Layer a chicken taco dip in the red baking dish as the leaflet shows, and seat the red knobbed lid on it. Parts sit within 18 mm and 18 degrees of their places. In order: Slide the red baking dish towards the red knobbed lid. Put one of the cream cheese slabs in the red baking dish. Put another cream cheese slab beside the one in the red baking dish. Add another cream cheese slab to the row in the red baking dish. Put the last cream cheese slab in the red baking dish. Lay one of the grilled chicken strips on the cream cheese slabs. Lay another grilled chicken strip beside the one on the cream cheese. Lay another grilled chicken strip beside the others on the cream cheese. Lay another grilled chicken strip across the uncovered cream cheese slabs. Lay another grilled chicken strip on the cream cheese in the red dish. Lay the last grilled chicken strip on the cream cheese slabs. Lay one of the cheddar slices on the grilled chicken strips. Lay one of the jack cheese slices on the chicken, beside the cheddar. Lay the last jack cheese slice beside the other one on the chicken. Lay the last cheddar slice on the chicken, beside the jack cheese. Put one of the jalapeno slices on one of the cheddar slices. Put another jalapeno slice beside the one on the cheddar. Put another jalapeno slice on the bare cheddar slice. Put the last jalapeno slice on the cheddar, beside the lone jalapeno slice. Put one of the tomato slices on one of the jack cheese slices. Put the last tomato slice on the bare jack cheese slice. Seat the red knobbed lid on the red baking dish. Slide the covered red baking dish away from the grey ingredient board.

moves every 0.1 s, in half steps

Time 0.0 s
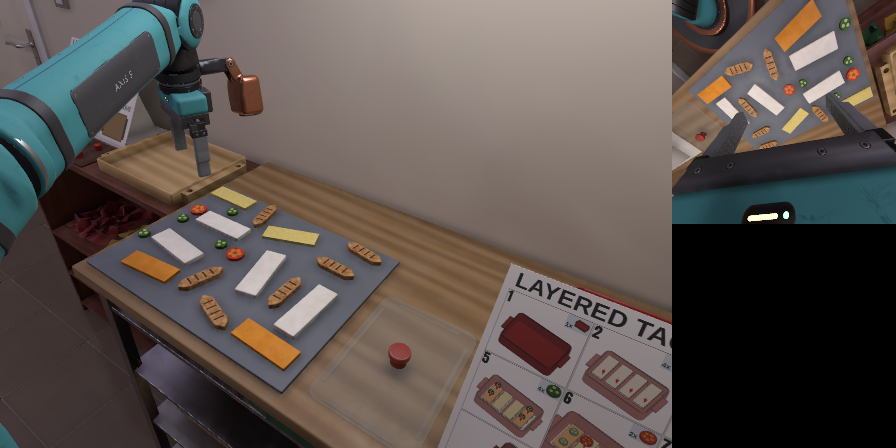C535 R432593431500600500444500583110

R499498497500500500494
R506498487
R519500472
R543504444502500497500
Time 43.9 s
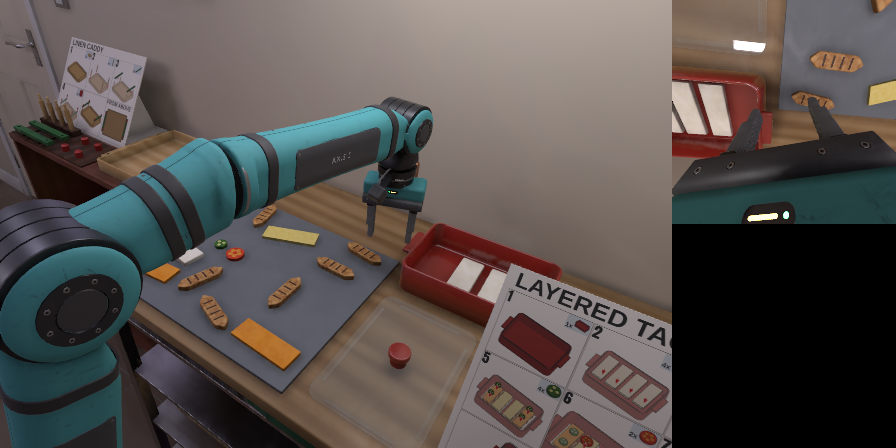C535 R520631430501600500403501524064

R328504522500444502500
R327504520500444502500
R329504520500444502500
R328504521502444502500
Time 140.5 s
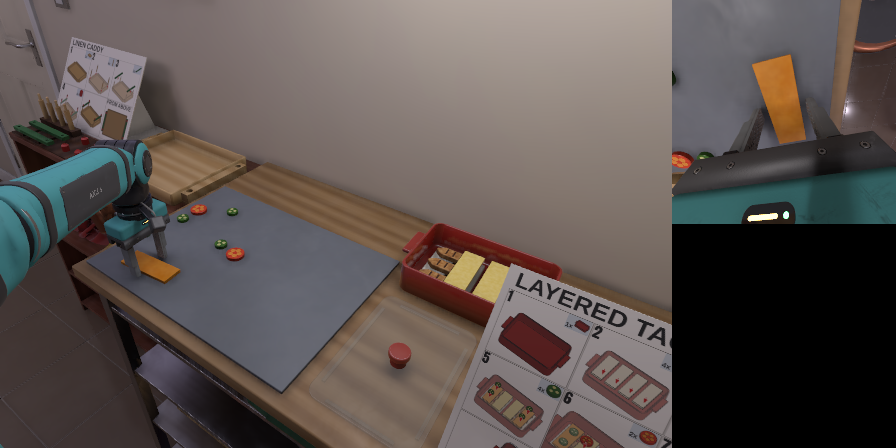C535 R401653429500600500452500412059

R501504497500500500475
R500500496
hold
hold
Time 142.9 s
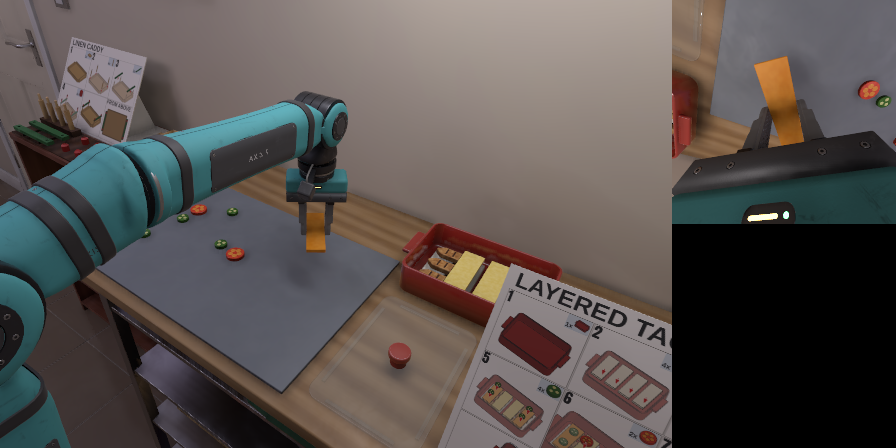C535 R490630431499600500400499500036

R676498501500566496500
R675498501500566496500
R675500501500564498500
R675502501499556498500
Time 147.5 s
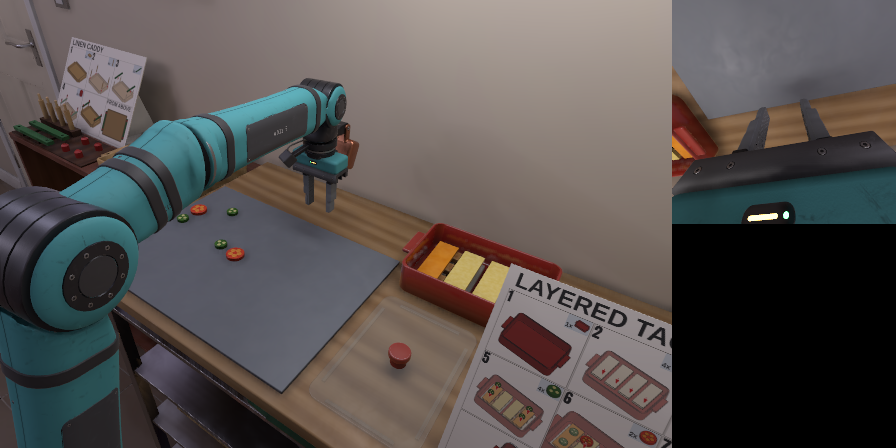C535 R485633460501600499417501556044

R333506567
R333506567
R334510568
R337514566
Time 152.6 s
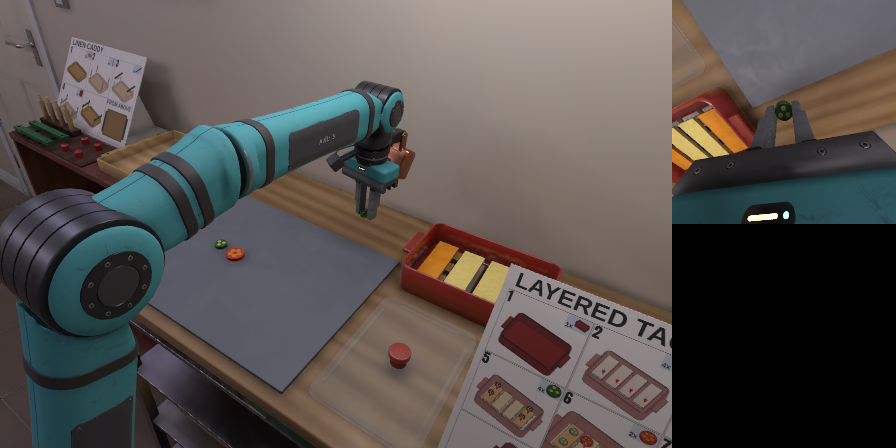C535 R513630448499600500430499571022

R666500425500512497500
R668500425499512499500
R667498425499514499500
R667498426499514499500
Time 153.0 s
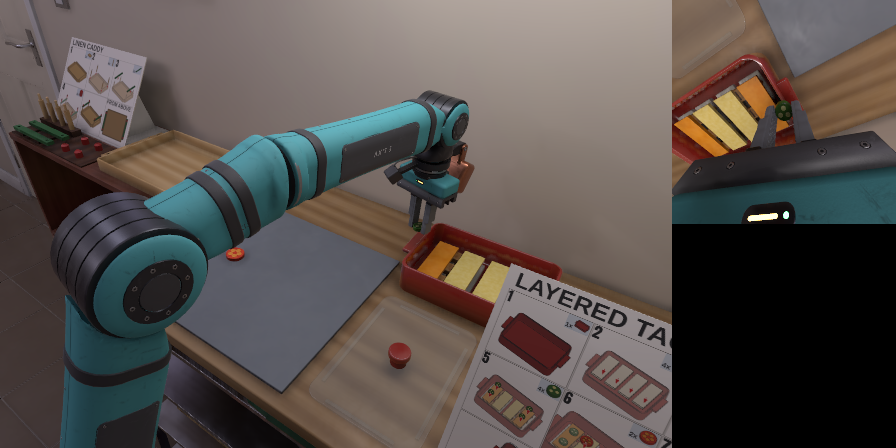C535 R543630435499600500436500577022

R667498427500514500500
R668500428501512498500
R668502426500510497500
R664504426500508497500
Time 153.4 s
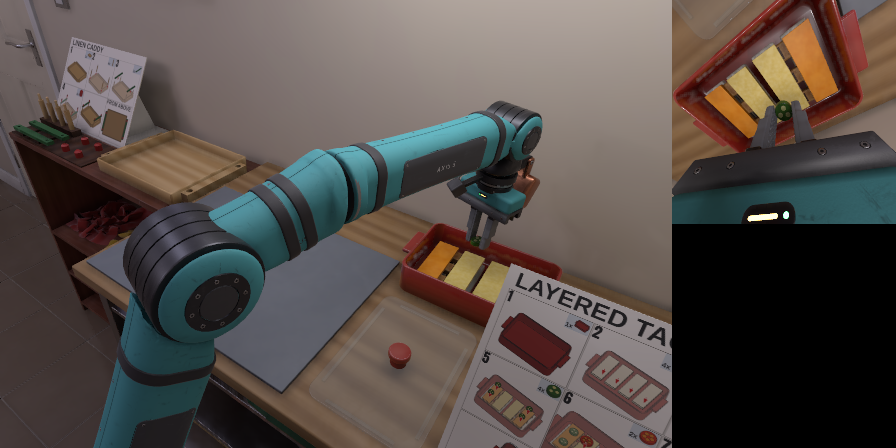C535 R570630423500600501441499581022

R651512433498506499500
R631520441
R593526458
R557526474
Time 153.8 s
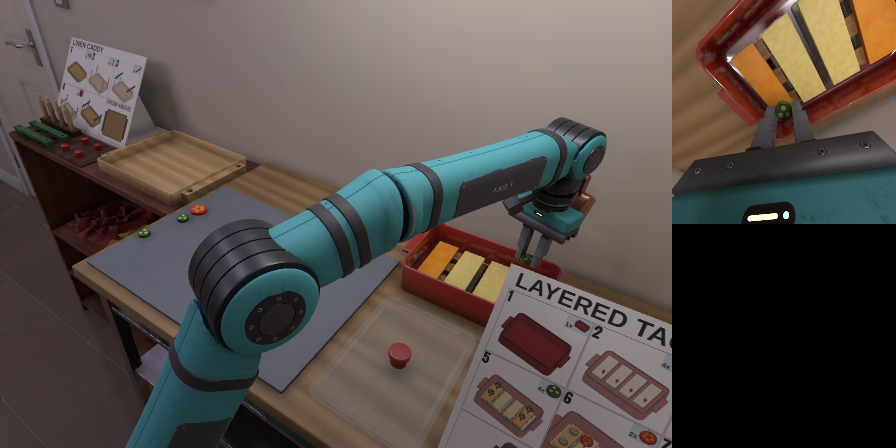C535 R590634415499600500443499582022

R526520487
R511514495
R501508498
hold
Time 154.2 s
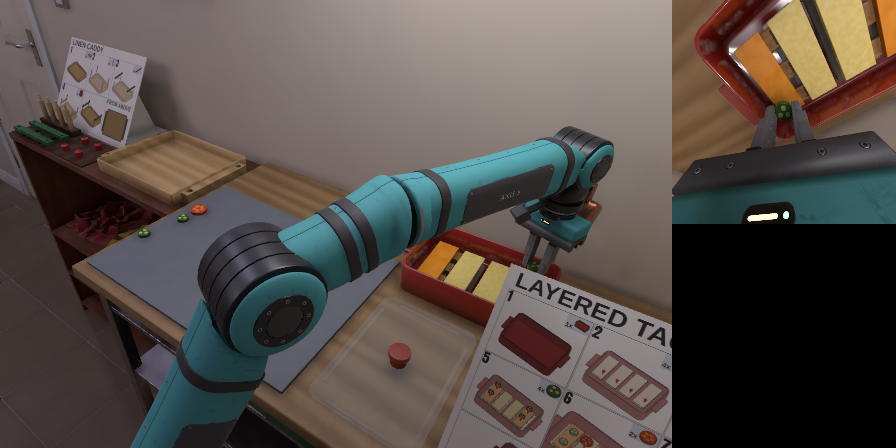C535 R593636413500600500443500582022

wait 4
R497498500
R496498502
hold
hold
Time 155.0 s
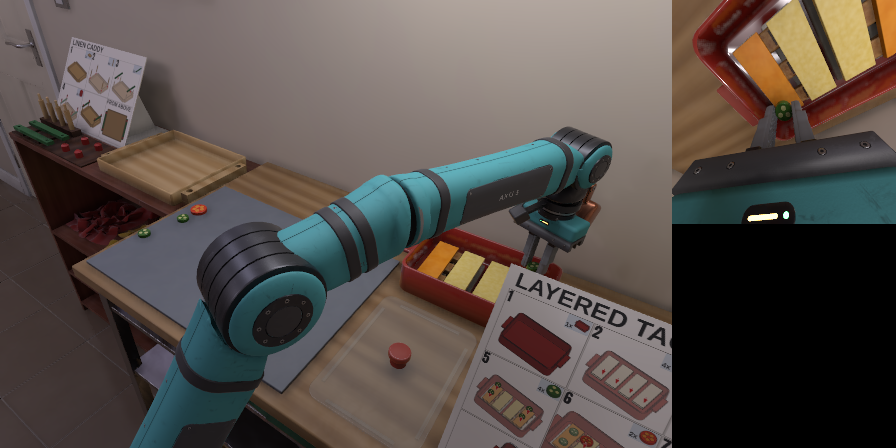C535 R592636414500600500443500582022

hold
R498514499
R498532499
R498544499
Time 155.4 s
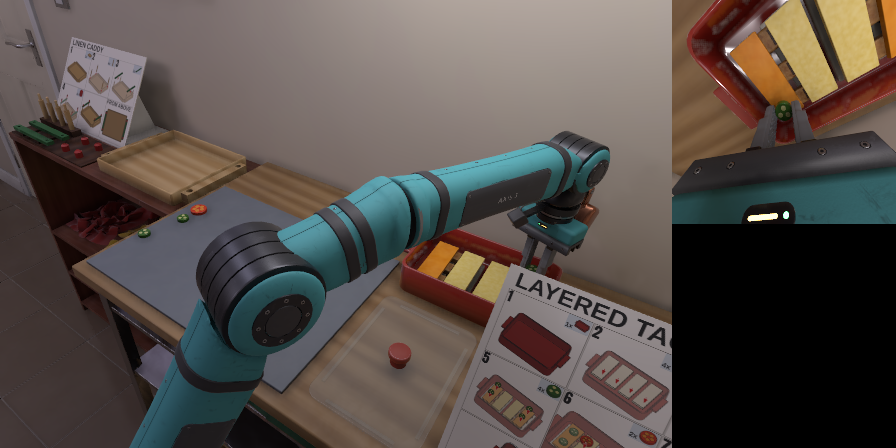C535 R592639414500600500443500582022

R497546500
R497534500
R497524500
R498512499
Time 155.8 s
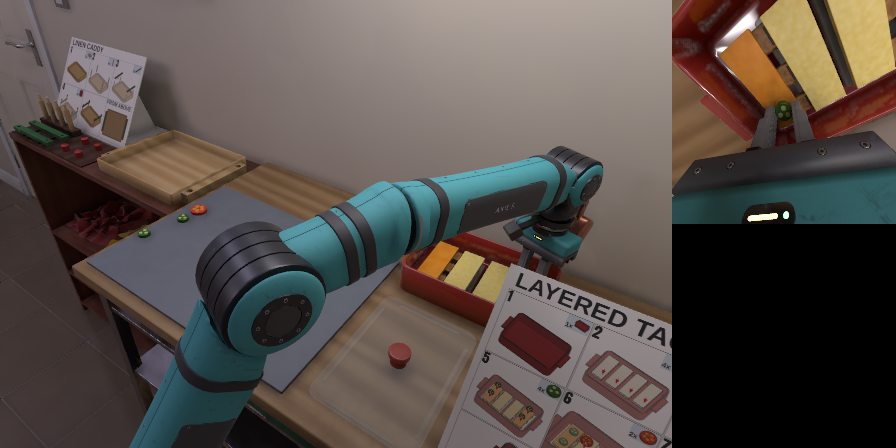C535 R592645414500600500443500582022

hold
hold
hold
hold
R498496499500500500511
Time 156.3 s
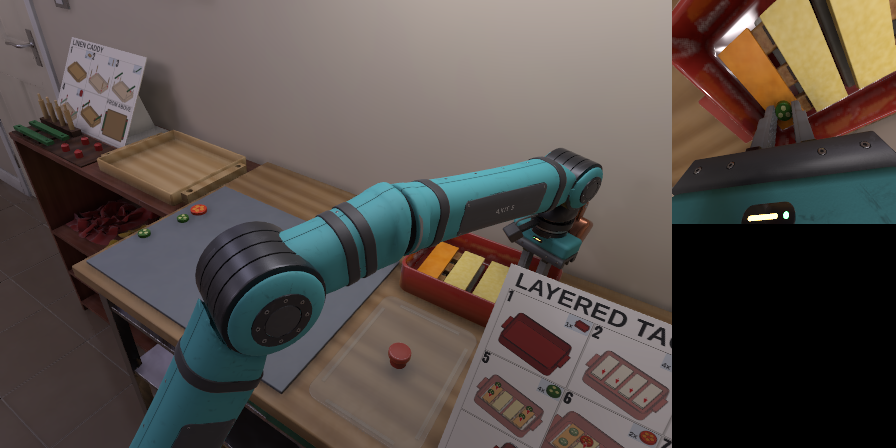C535 R592646414500600500443500582025

hold
hold
hold
R497486500
R497466500
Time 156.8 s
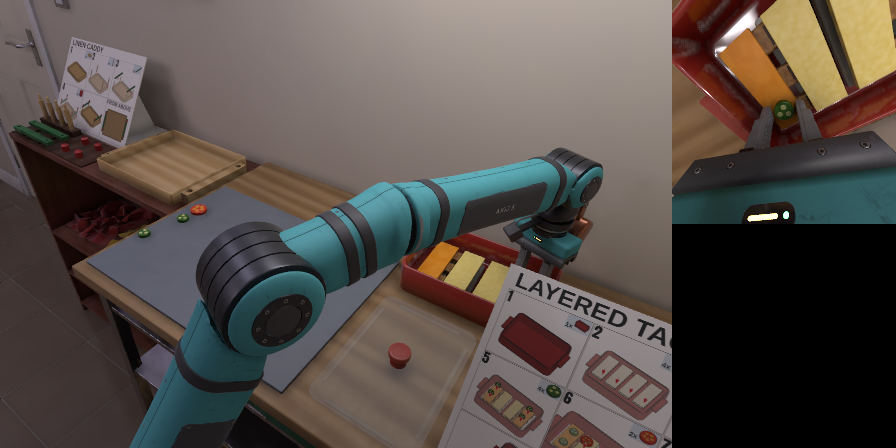C535 R592646414500600500443500582033

R489442502
R477422506
R443422516
R403436530
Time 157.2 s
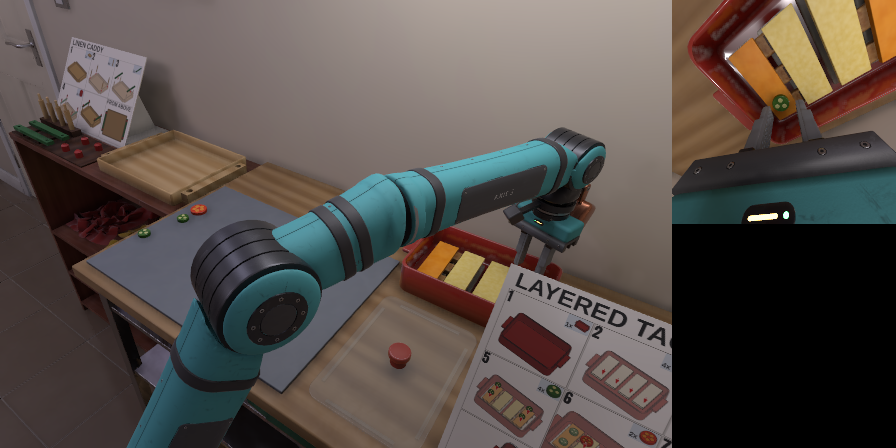C535 R589636415500600500443500582033

R367458541
R344478550
R335492551500500500511
R332500551
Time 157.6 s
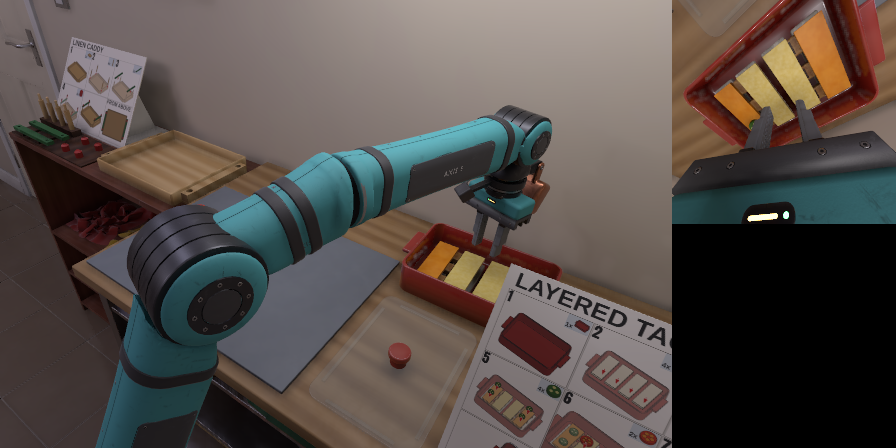C535 R567631422500600500443500582034

R331502550
R331502550
R333502552
R334502550
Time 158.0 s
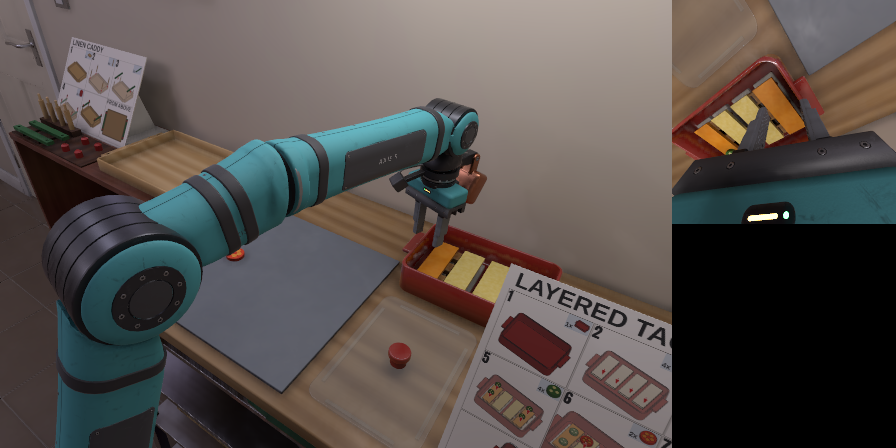C535 R540632431500600499443501582044

R334502550
R334502550
R333502552
R333502552
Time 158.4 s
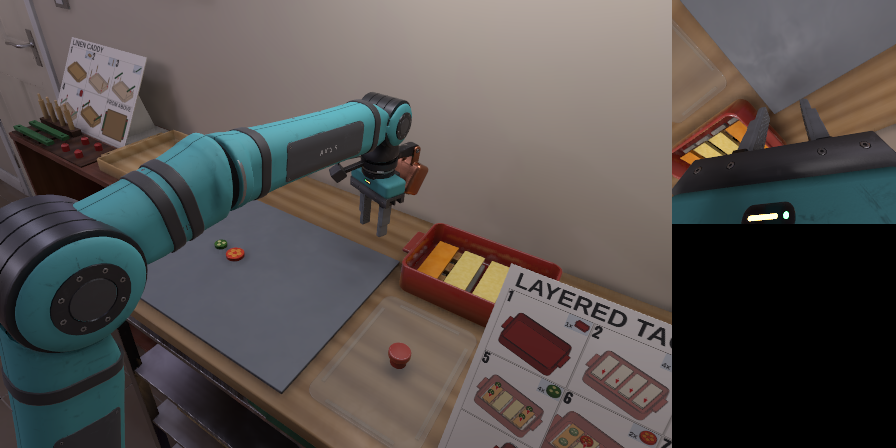C535 R513632439501600499443501582044

R332502551
R334502550
R334502550
R334502550
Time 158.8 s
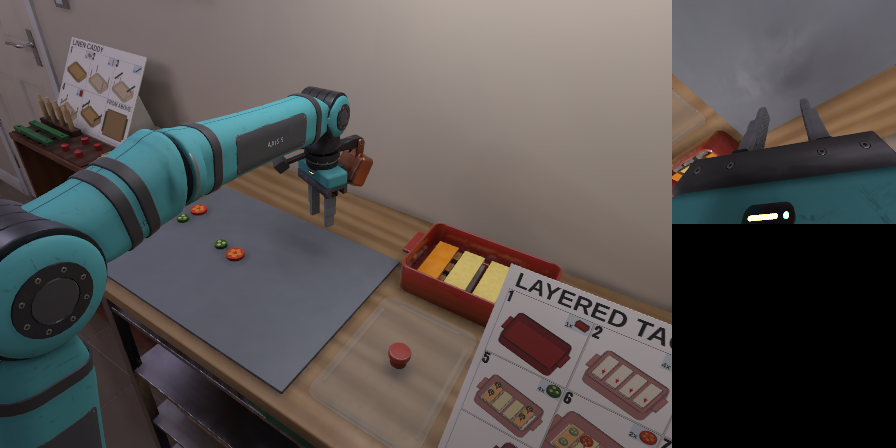C535 R486633448501600499443501582044

R333502552
R333500552
R333500551
R334502550
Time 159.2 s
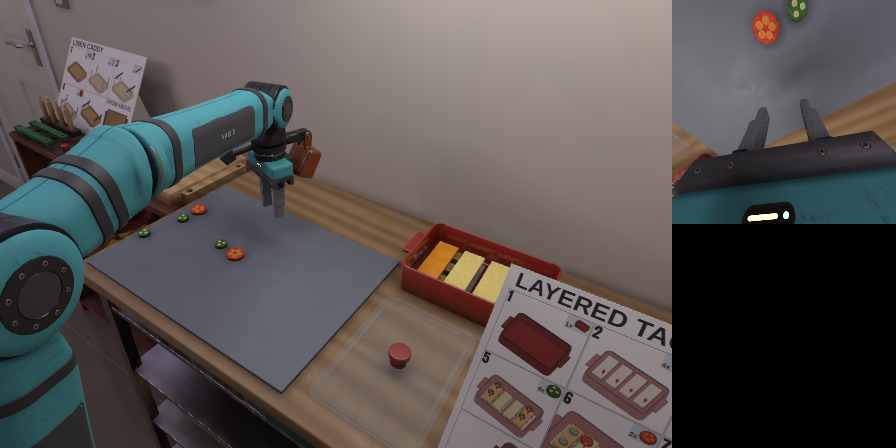C535 R460634456501600499443501582044

R333502551
R333502552
R333504552
R333508552
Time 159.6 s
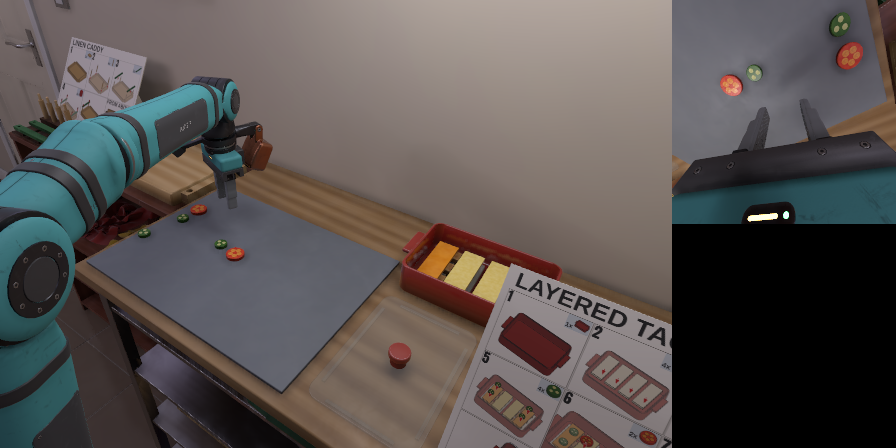C535 R433635465501600499443501582044

R343516547
R361526542
R393530531
R432532521
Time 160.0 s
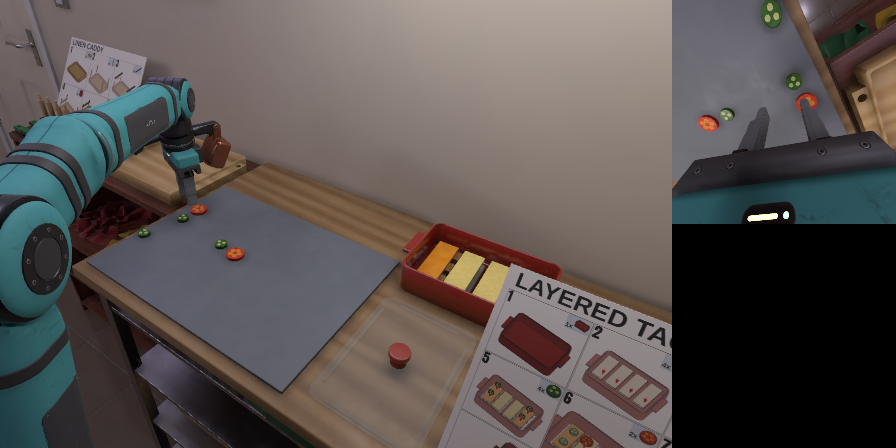C535 R410638472501600499443501582044

R466528510
R485520504
R496510499
hold
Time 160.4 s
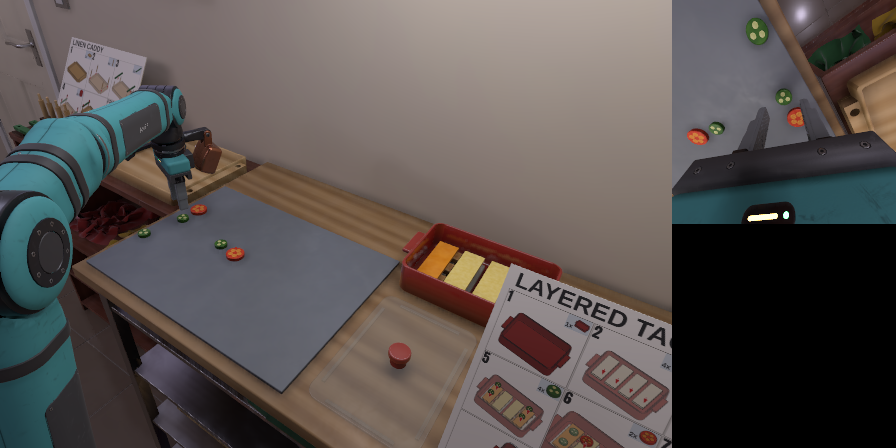C535 R406642473500600499443501582044

hold
R498498499
hold
hold
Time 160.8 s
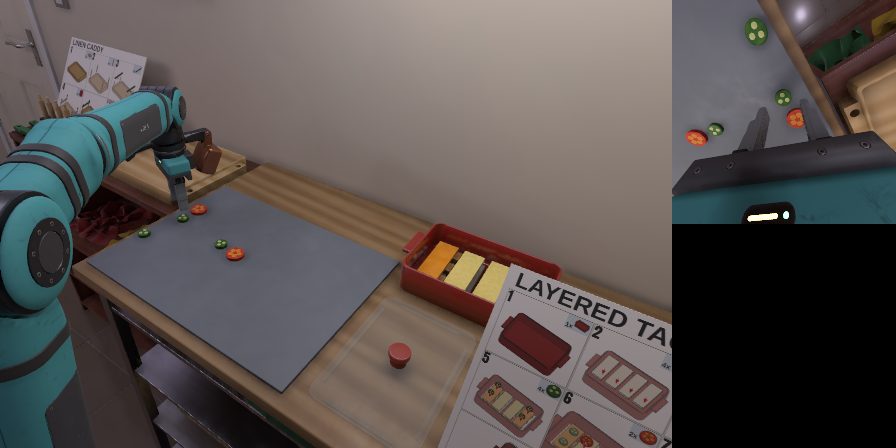C535 R405643474500600500443500582044

hold
hold
R502496494
hold
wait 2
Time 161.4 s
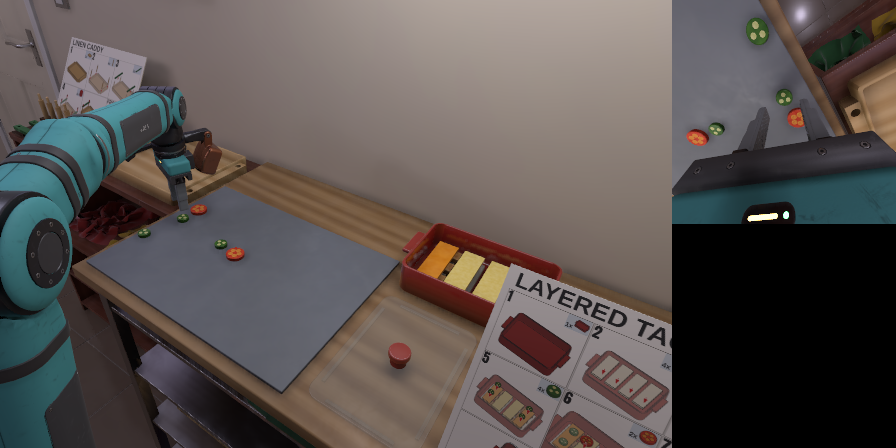C535 R406643473500600500443500582044

hold
R500514497
R500532497
R500548497
R500554497
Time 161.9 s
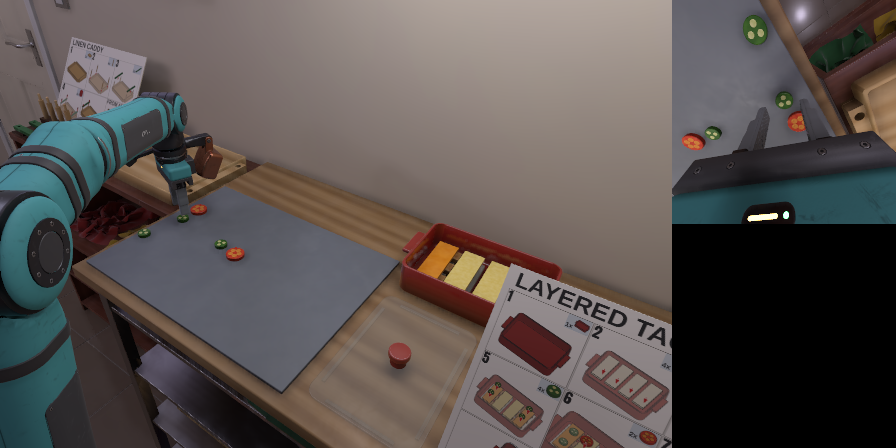C535 R406647473500600500443500582044

R500544497
R500532497
hold
R500504497500500500476
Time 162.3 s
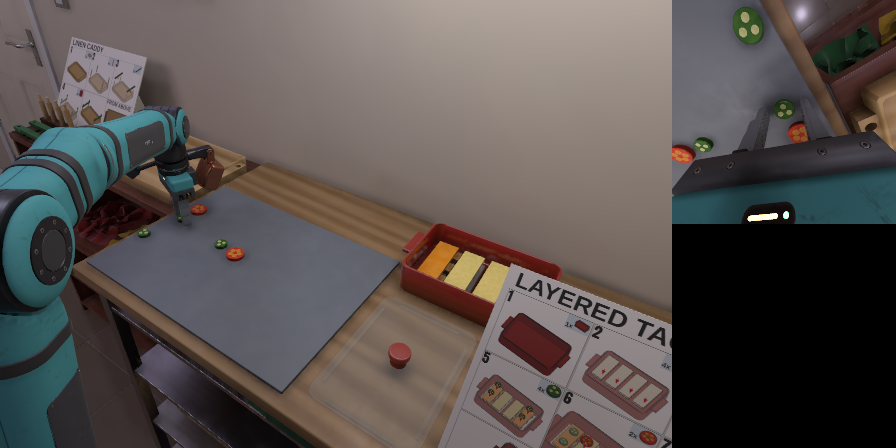C535 R406653473500600500443500582044

R500500497
hold
hold
R500494497
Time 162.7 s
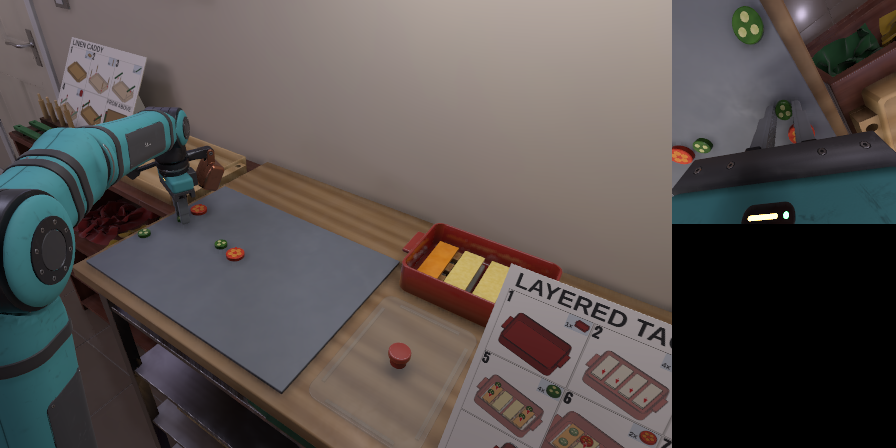C535 R406654473500600499443500582022

R500476497
R500452497
R507418493
R522394489
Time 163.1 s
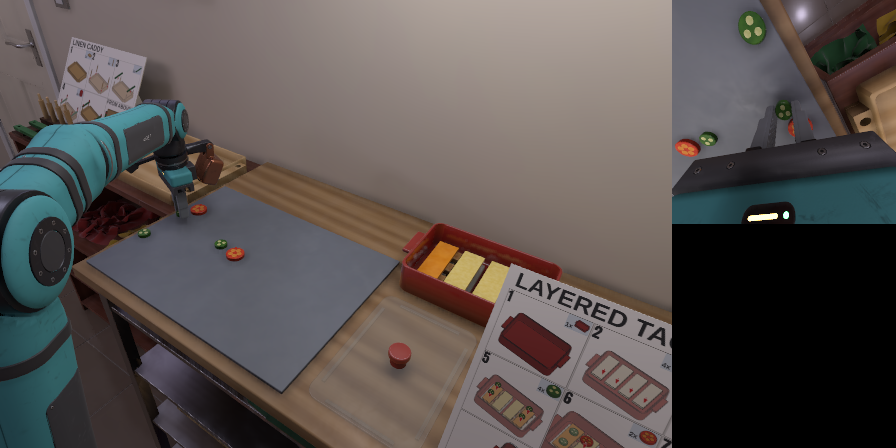C535 R406648473500600499443500582022

R556392476
R591406461500502500500
R624434448
R644458437500504500500
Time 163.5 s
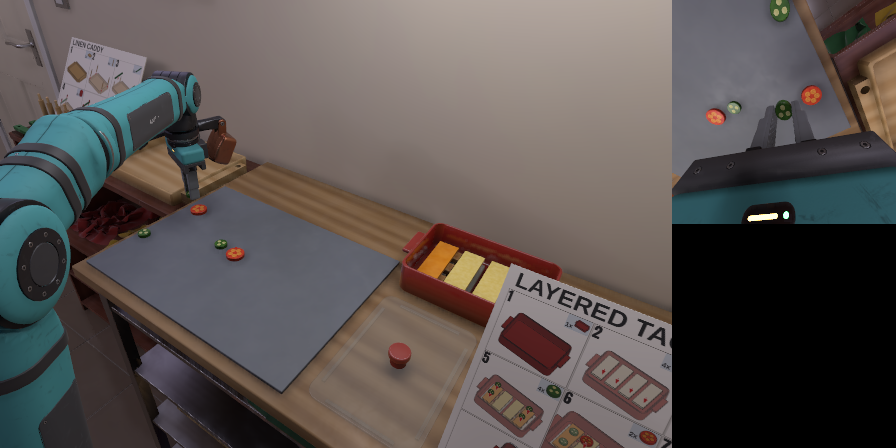C535 R418633468500600500443500582022

R653478433501504498500
R658490431501506498500
R659496431
R661498431499506497500
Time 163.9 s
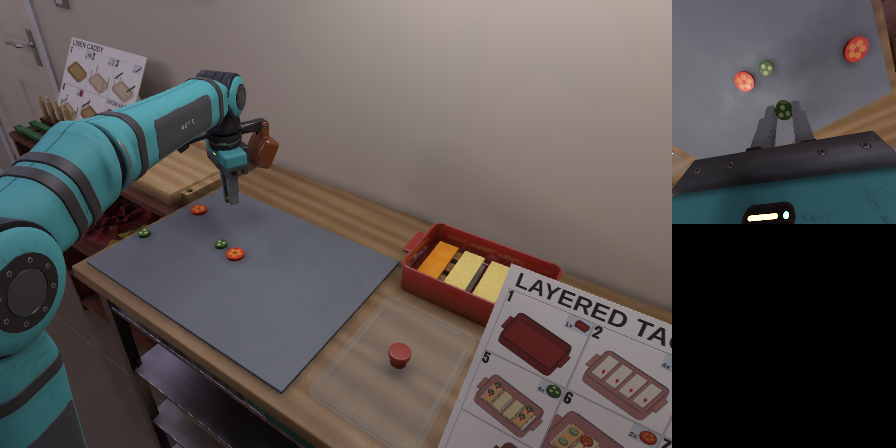C535 R443630458499600500446499584022

R662498431
R661498430499506497500
R661498431
R663498431500506500500
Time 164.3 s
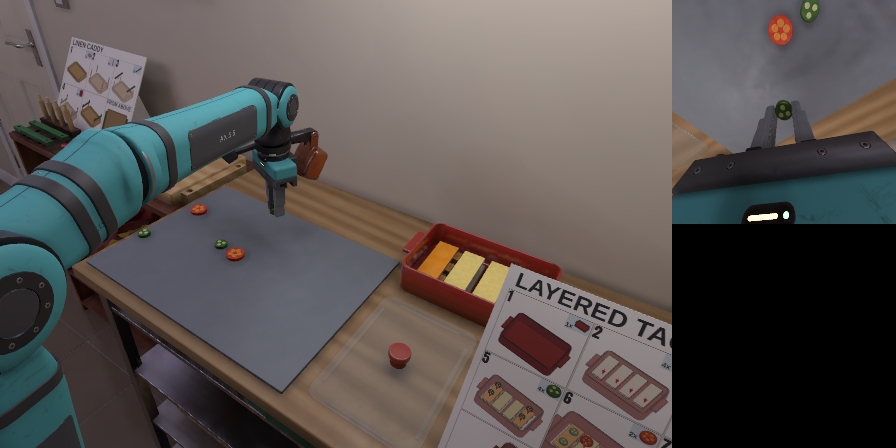C535 R469630447500600500448500586022

R661498432500506500500
R662498432
R662498430499506497500
R663498430499506497500
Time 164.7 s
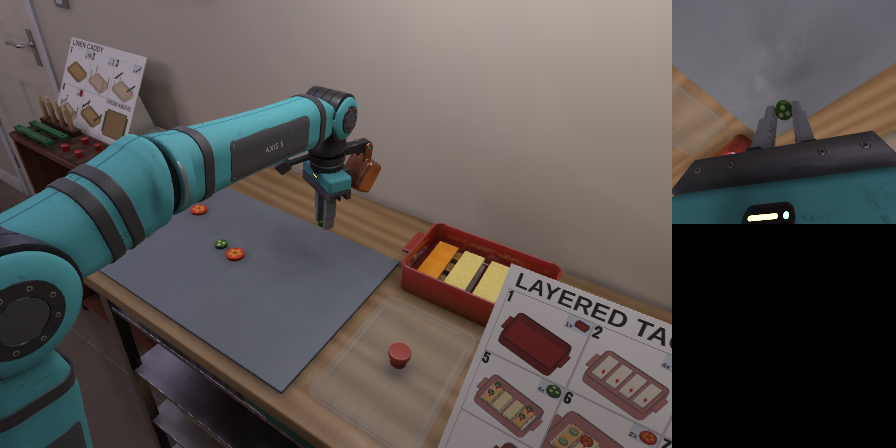C535 R495630437499600501451499587022

R662500429499506497500
R662500430499506497500
R663500431
R661498432499504497500
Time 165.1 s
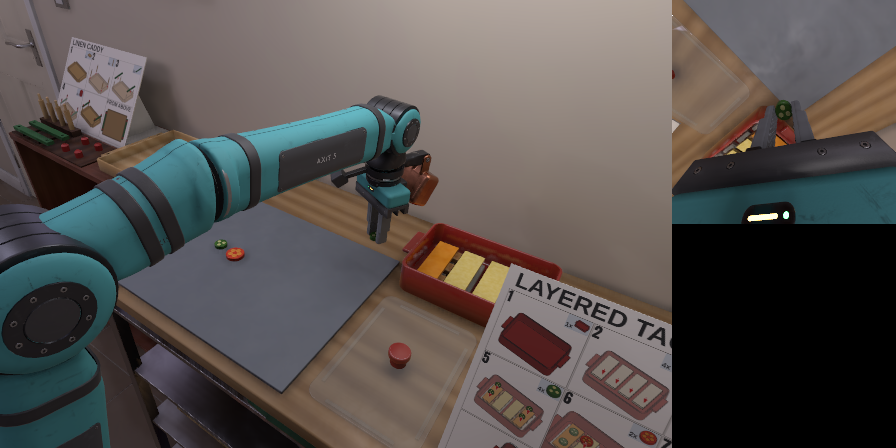C535 R520630426499600501454499589022

R662498432499504497500
R662498431498506499500
R663500431498506499500
R664500432
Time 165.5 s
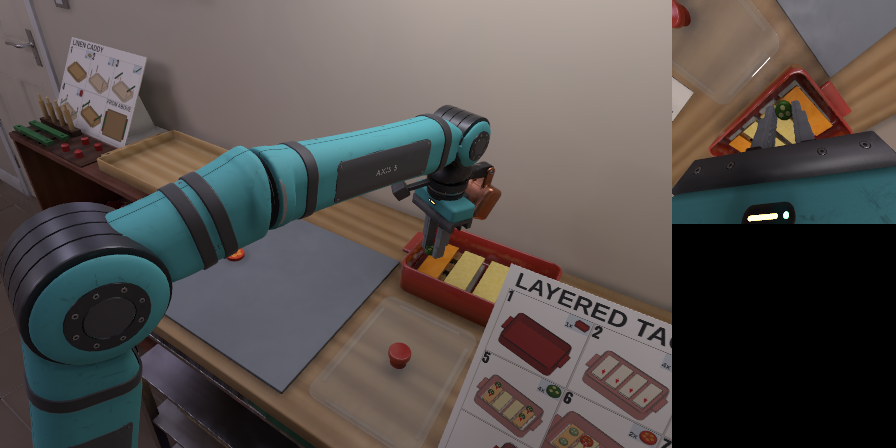C535 R546630415499600500456499590022

R662502432499504497500
R658506434
R644514440
R621520449
